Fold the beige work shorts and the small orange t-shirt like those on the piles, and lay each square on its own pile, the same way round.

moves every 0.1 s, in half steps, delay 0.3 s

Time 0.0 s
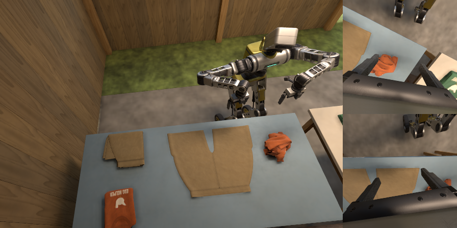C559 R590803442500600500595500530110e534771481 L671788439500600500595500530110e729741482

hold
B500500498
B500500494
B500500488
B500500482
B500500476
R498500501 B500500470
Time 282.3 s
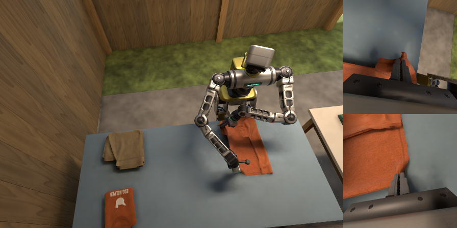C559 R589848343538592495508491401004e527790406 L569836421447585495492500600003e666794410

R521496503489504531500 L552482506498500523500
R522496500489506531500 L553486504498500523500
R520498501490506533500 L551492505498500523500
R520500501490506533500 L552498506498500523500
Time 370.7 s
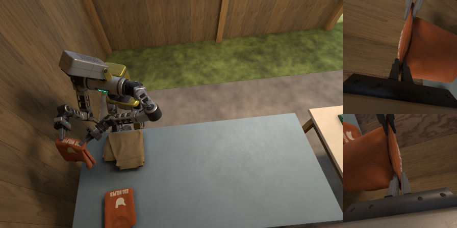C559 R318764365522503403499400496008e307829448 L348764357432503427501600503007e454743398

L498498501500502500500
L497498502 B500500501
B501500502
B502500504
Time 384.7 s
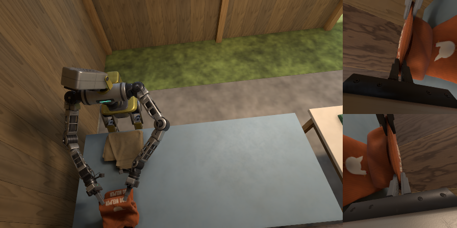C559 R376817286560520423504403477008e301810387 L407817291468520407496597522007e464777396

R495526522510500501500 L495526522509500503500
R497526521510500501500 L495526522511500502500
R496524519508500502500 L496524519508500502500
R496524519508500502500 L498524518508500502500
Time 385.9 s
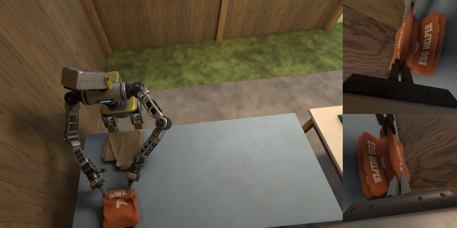C559 R374832299560536428506409459008e297818395 L405833304467536413494591540007e466776397

R499510506 L499510506
hold
hold
hold
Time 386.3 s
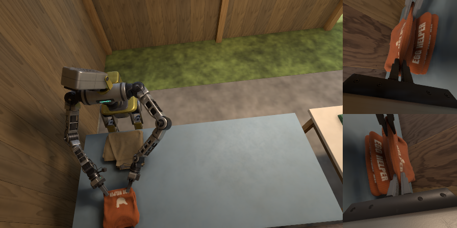C559 R374836301559539430507410456008e296819397 L405836306467539414493590544007e466777397

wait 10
R500502500
R498506501503498501500 L498504501503500501500
R497508502506498501500 L497508502506500501500
R497510502506500501500 L495508503506500501500
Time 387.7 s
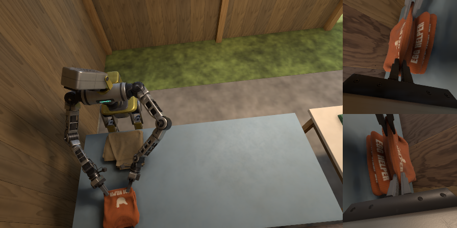C559 R374836302559540430507411455008e296819397 L405837307467540414493589544007e466777397

R498512504506500501500 L495510503506500501500
R496512505507500503500 L495512503507500500500
R494512502507500503500 L495510503507500500500
R497510502506500501500 L496510505507500503500
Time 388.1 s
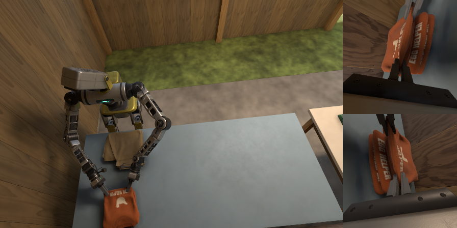C559 R373838302560542431508412453008e296819396 L404838307467542415492588546007e465777397

R497510502506500501500 L496510505507500503500
R497510502 L497508502
R496506501503500501500 L497504499
hold
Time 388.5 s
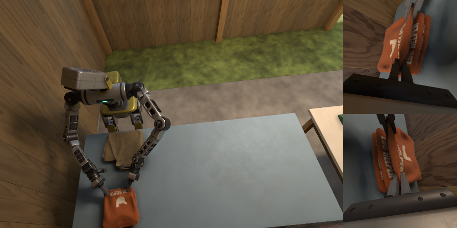C559 R372841303559546434509415449008e295818396 L403841308466546418491585551007e464776396

R500500500
hold
hold
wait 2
L500502500
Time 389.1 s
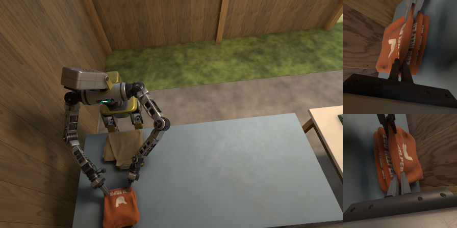C559 R372842303559547434509415447008e295818396 L402841308466547418491585552007e464776396

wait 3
R498500504500500500514 L501500504502500499515
R496500508 L499500510
R495500511 L500504514
R494502513 L501504516501500502500
R493500514 L502502518
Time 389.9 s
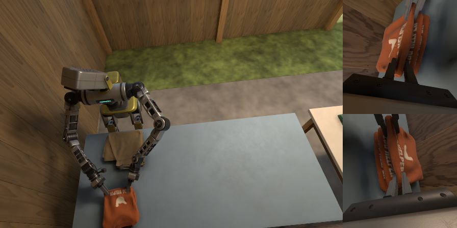C559 R372841304559547434509415448021e295818396 L402841309467547418491585552022e464776396

R492498517 L502500521
R492496520 L501498523503500501500
R491496523 L500496526
R489492524503500501500 L500492526503500501500
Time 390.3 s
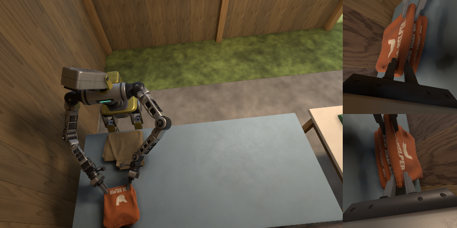C559 R370841307559547434509415447022e293819398 L403841312466547418491585552022e466776397

R489486524506500501500 L501486523504500499500
R489474519507500500500 L504474521507500500500
R488464518508498502500 L506464520508500502500
R487454513509498503500 L505454518509500503500
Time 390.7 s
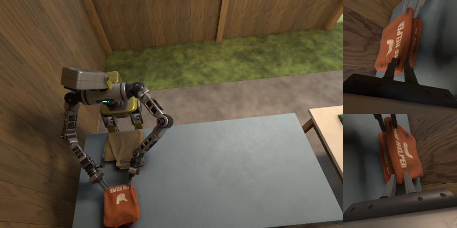C559 R369840311559548435509416447022e289821401 L403841318466548419491584554022e468774399

R488450510511500502500 L505450516511500502500
R488452508510500501500 L508452512510500501500
R490454507510500501500 L508454509510500501500
R491456504511500502500 L507456507511500502500
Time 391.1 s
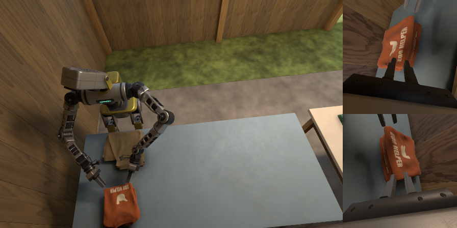C559 R366833315559553438511420442022e285818401 L404833322466553422489580559022e471764400

R491456504509500503500 L506456506511500502500e494442513
R491458504508500502500 L506460506510500501500e489444512
R492462503508500502500 L506462506508500502500
R492466503508500502500 L506466506508500502500
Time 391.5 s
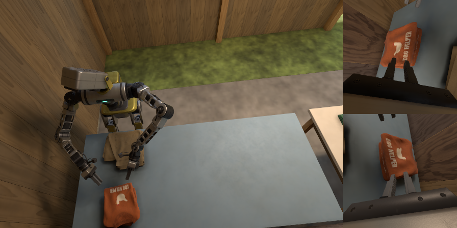C559 R363821317558559443512425434022e283813397 L406821324465559427488574566022e471750403

R492468503507500500500 L508468504507500500500
R492470503506500501500 L507470503506500501500e484458513
R491474501506500501500 L505474504506500501500e492470513
R494478502506500501500 L505478504504500499500e496478512
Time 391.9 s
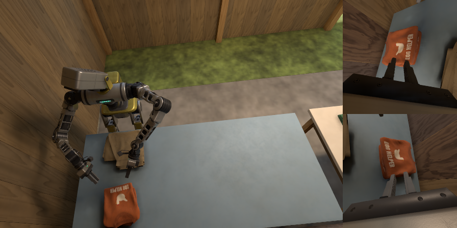C559 R361813318557563447512430430022e282808393 L407813326464563431488570571022e468738406

R496480501 L505482504504500499500e499486510
R497488499503500501500 L503488501
L502496499
hold
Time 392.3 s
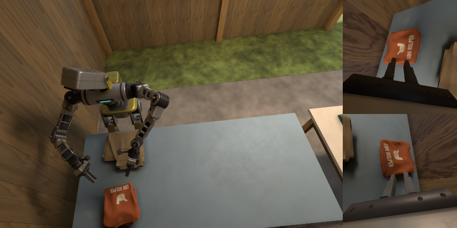C559 R360807318556565449513433427022e282805391 L408807327464566434487567573022e466730408

hold
hold
hold
hold
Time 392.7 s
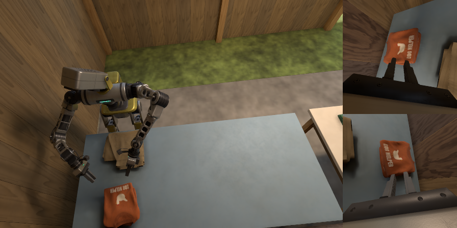C559 R359806318556566450513433427022e282804390 L409806327464566434487566574022e466729409

hold
hold
hold
hold
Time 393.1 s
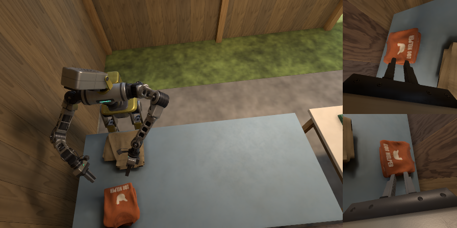C559 R359806318556566450513433427022e282804390 L409806327464566434487566574022e466729409

hold
hold
hold
hold
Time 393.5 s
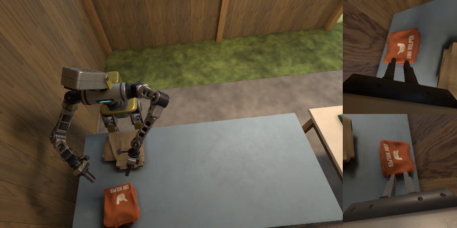C559 R359806318556566450513433427022e282804390 L409806327464566434487566574022e466729409

done
